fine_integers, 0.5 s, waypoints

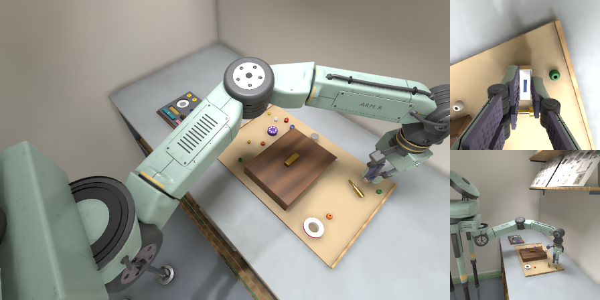R 820 -178 45, 0 -1 -100, -30 -95 1, 13. Base. Camera 330 -181 587, 32 48 -81, 81 -59 -3
81962,-17804,4519,30987,-4803,5,1304,0,0,0

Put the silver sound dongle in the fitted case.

77726,-10920,9876,30516,-7337,-44,23,-3,-2,-1
